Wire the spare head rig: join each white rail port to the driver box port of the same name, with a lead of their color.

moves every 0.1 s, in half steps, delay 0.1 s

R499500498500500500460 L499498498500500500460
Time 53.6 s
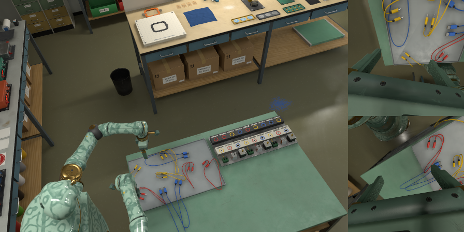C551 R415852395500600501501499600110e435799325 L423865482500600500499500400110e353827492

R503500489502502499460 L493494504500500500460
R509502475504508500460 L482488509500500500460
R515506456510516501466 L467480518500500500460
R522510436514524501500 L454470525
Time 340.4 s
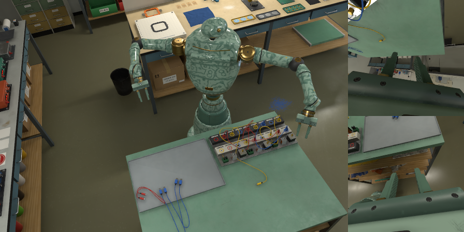C551 R415855578520570432404500472040e403816684 L654868487470571436590500457040e666818598

B498531432
B499530436
B498527441
B498525447
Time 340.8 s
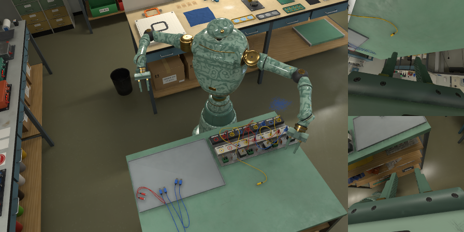C551 R414855600506570429400500491040e424816707 L631868465458571443581500441040e664818570

B498523451
B499520457
B499517462
B499515468
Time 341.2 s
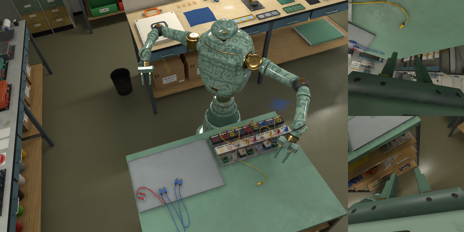C551 R416855616496570429400500505040e441816721 L612868452451571449572500430040e660818550

B499512475
B499509481
B499506487
B500503493
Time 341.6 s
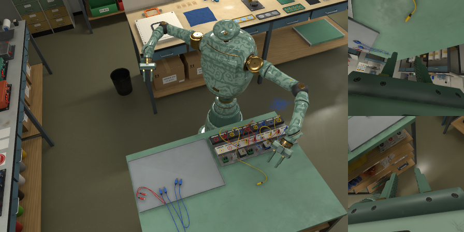C551 R418855623491570430401500512040e452816727 L602868446447571453567500425040e656818540

hold
hold
hold
hold
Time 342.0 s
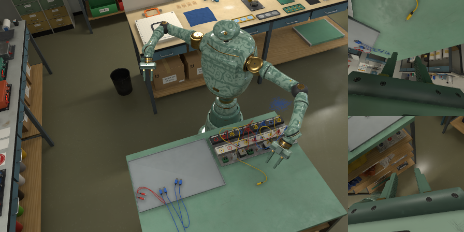C551 R418856624491570430401500513040e453816728 L601868446447571453566500425040e655818539

L488500491
L473504483
L464528479
L468554479
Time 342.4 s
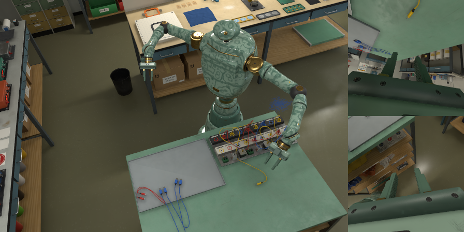C551 R418855624491571430401500513040e453816728 L597869443447571453566500425040e653820537

L478582485500502500500
L486596491
L494592497
L497578499
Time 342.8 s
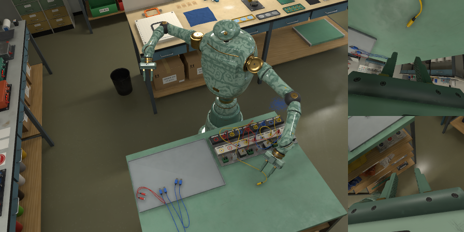C551 R418855624491571430401500513040e453816728 L593886440446571454565500424040e645828532

L500560500
L500542500
L500522500500502500500
hold
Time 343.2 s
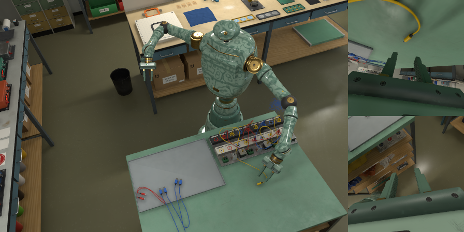C551 R418855624491571430401500513040e453816728 L593898440446571454565500424040e641835531

hold
hold
L497510499500500500485
L494526497
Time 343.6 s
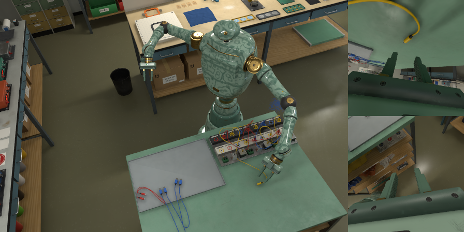C551 R418855624491570430401500513040e453816728 L593898440446571454565500424035e640836531

L491540496
L491546496499498498500
L494544497
L499536498
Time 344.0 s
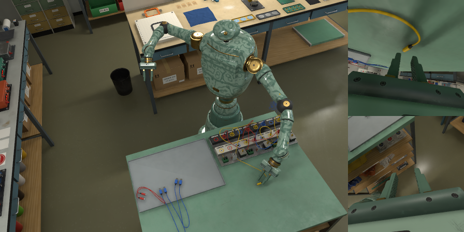C551 R418855624491571430401500513040e453816728 L591907439447571454565500424025e636840530

L502528499
L500522500
hold
L500510500
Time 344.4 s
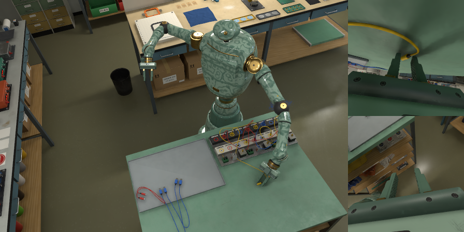C551 R418855625491570430401500513040e453816728 L591911439447570453565500424024e632845530

hold
hold
L501494502
L503478505
L506454506
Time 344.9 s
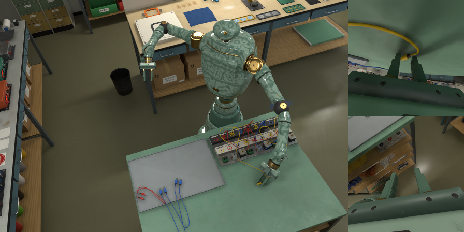C551 R418856624491570430401500513040e453816728 L591911439447571454565500424025e632844530

L509438509
L508444507
L505460504
L502480504
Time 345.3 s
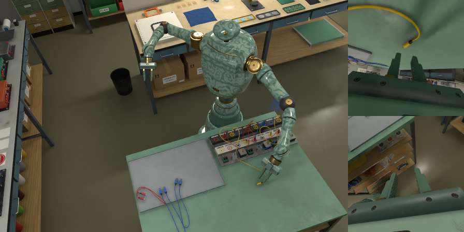C551 R418855624491570430401500513040e453816728 L592901440447571453565499424025e640837531

hold
hold
L500500500
L499502498
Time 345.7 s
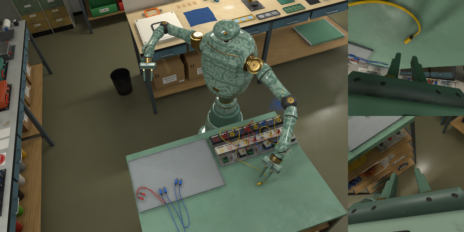C551 R418855624491570430401500513040e453816728 L593898441447571454565499424025e641835532

L497512495
L493524492
L494538489501502502500
L494546489
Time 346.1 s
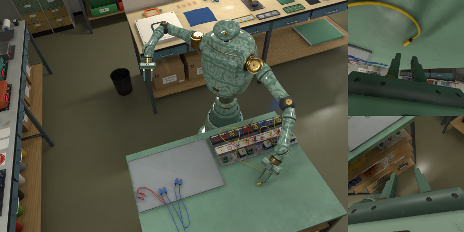C551 R418855624491570430401500513040e453816728 L592902439446571454565500424025e639838531

L497544495
L499536498
L500528500
L500522500
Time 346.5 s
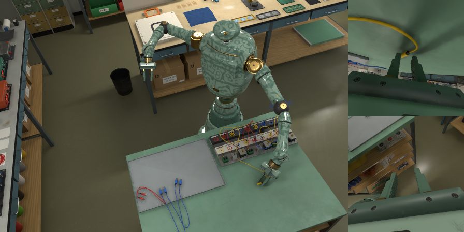C551 R418855624491571430401500513040e453816728 L591911438446571455564501424025e631844530

L500514500
hold
hold
L501506502502500499476
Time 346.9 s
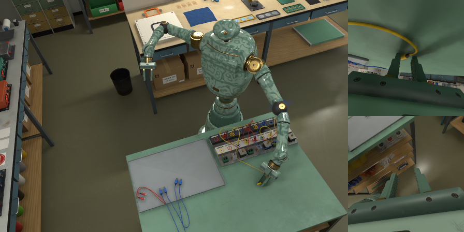C551 R418856625491570430401500513040e453816728 L591911438445570454565500424024e629846530

L501502502
hold
L498500501
hold
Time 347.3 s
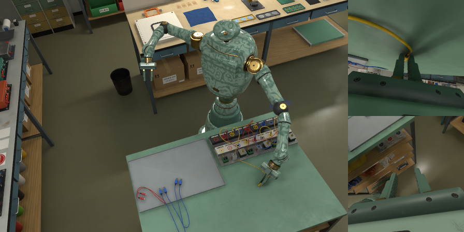C551 R418855624491571430401500513040e453816728 L591911438446570454565500424010e631845530

hold
hold
hold
L498484501
L498466501e523470497
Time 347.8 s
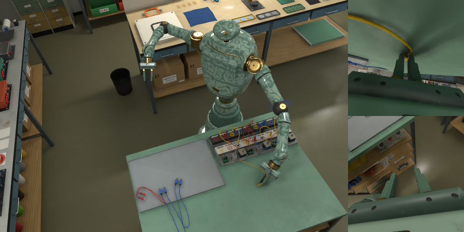C551 R418855624491570430401500513040e453816728 L591911438446571454565500424010e630845530

L499442503499502498500
L499424507494506494500
L493402513481518481500
L485388522470530469500
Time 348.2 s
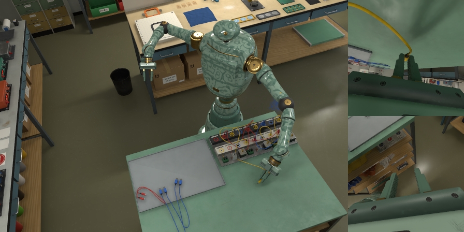C551 R418855624491570430401500513040e453816728 L591898439447571453562495422010e637837530

L472384536460542456500
L459388547454550448500
L447410562453554441500
L439436572455554438500
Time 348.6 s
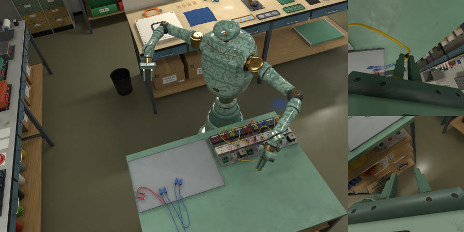C551 R418855624491570430401500513040e453816728 L584875447456572447528455415010e648824534

L431460578456556435500
L428478582459556433500
L427492585463556431500
L427498585465556430500
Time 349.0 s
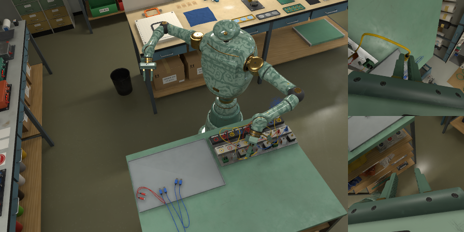C551 R418855624491571430401500513040e453816728 L570868463469573439469432434010e649822534

L426502585468556428500
L424504586472554427500
L421512590476554426500e404530461
L424526591479552427500e392530465
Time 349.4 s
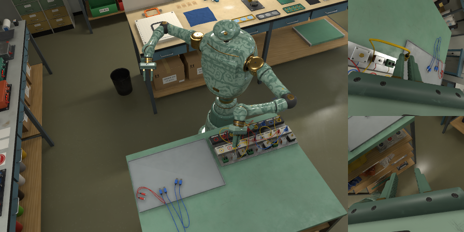C551 R418855624491571430401500513040e453816728 L554868481482572433417452471010e638827528

L433554579483546434500e398538475
L451578561488538443500e412546488
L469584539493526461500e437542497
L483576523497514477500
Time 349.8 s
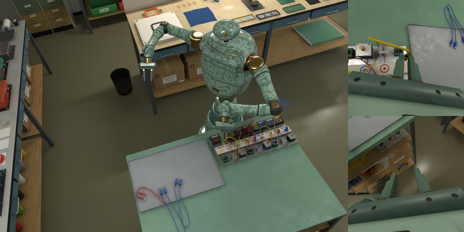C551 R418856624491571430401500513040e453816728 L542881496493571429400493503010e618835523

L492558511500506491500
L498542505
L501522502
L503508501500500500500
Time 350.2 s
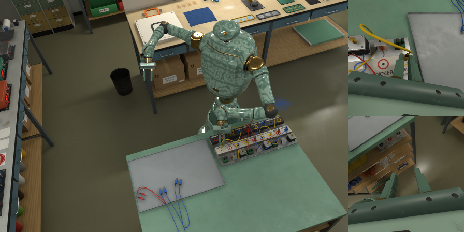C551 R418855624491570430401500513040e453816728 L540892498495570429400500507010e613841524

hold
L500498500
L500500500
L499510498499500498500
L500520496498500496500
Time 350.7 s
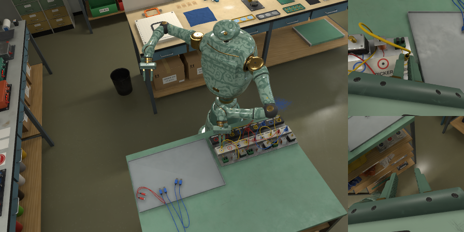C551 R418855624491570430401500513040e453816728 L540892498495570429400500507010e613841524

L500520496498500496500
L500514500
L501510502
L501508502
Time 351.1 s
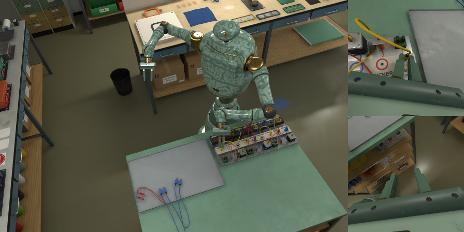C551 R418856624491571430401500513040e453816728 L540896497496570428400502507010e611843524

L500506500
hold
hold
hold
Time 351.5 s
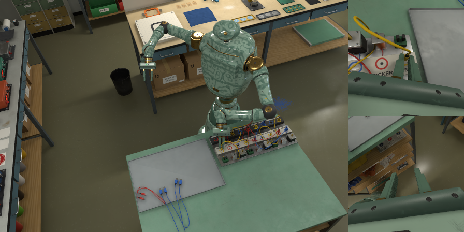C551 R418855624491570430401500513040e453816728 L540897497496569428400502507010e611844524

L500506500
L500512500502500499500
L500520500504500500500
L500522500
L502524499506500499500
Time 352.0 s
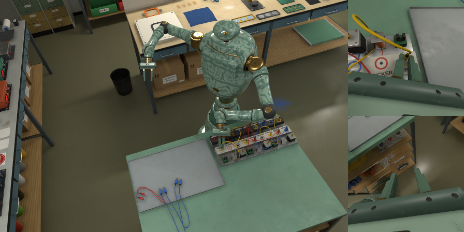C551 R418855624491570430401500513040e453816728 L540899497497570428400502507010e611844525

L502522499
L502520499
hold
hold
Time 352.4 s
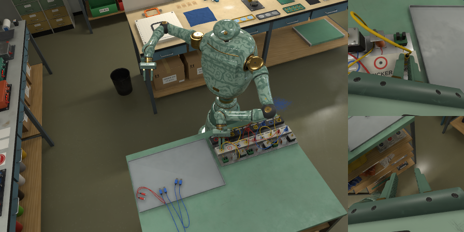C551 R418855625491570430401500513040e453816728 L540900497497570429400502507010e611845525

L500512500504500500500
L501502502502500499500
L501498502500502500500
L501496502
L501494502
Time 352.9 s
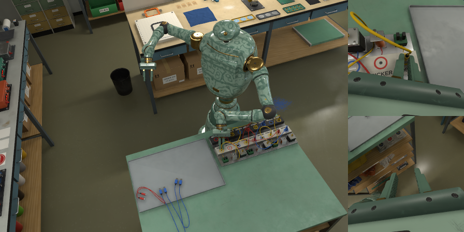C551 R418856624491571430401500513040e453816728 L540900497496570429400502507010e611845525

hold
hold
R495504516503494501500 L500496500498498501530
R488510536505486502500 L500498500
R478516557508474502500 L501500502500500500500
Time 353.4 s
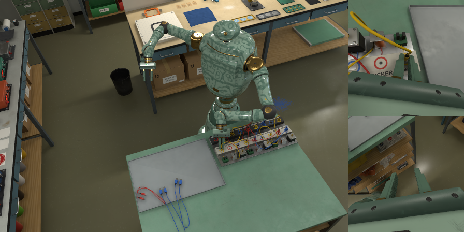C551 R418856625492571430401499511040e453816729 L540900497496570428400502507017e611845525

R472522574514460504500 L501498502
R468526588516444505500 L503486510e501490497
R465528599516432505500 L501470520e500486496
R464528601513426502500 L502452529
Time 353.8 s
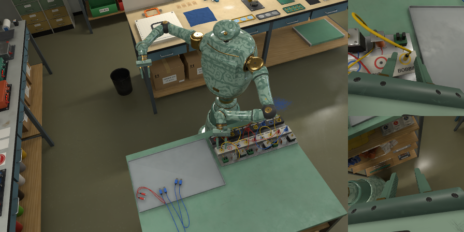C551 R412860640507577437401497484040e454816730 L540899498496570428400502507040e611844525

R464528601510428501500 L505438531
R466526593506438499500 L506418520
R471522581504450498500 L508404502
R477516562503466496500 L514400476
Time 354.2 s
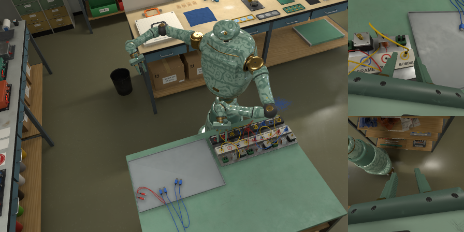C551 R405866660534581452420498439040e448817722 L540886503496570429400502507040e612840523

R484510543502480499500 L521404455
R493506520503490501500 L525416437
L528426426
L533436418
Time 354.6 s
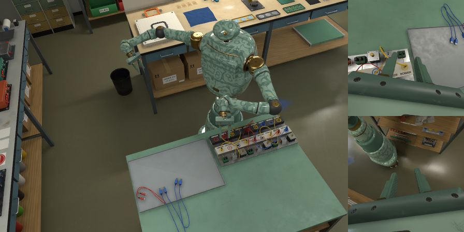C551 R401868670543581460432499426040e445818716 L544866495496570429400502507040e618831522

L533444418
R501498502 L530452425497500499500e524474503
L525458437
L520470453
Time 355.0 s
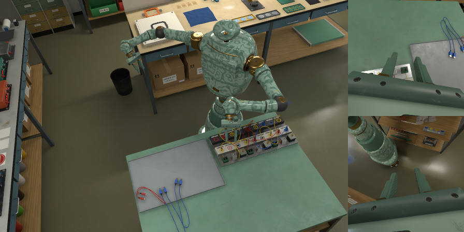C551 R401868670543581460433500426040e445818716 L551854479496570429400502507040e624825523

L512480468
L507490483
hold
hold
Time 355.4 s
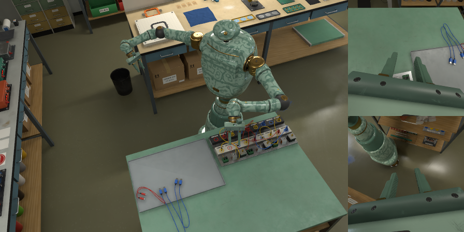C551 R401868670543581460432500426040e445818716 L554850471496570428400502507040e626823523

hold
B500499501
R500500500 B500497504
B500494509
B500490515
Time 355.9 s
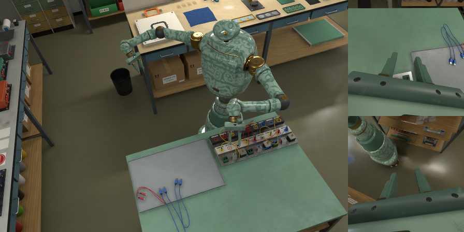C551 R401868670543581461433500426040e444818716 L554850471496570428400502507040e626823523

B500486520
B500482525
B501479530
B501475535
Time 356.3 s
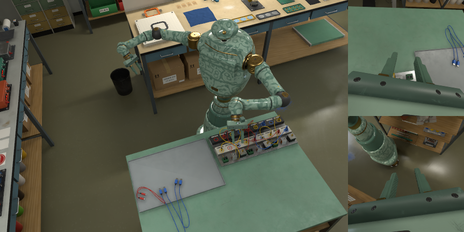C551 R396868664545581463437500422040e437818713 L560850474500570428400502501040e629823530

B501472539
B501469544
B501467548
B501463553
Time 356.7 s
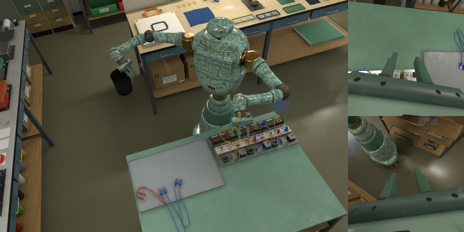C551 R386868652549581468446500416040e421818705 L570850482508569429400502490040e633823545

B502460557
B502458560
B503456563
B503453567
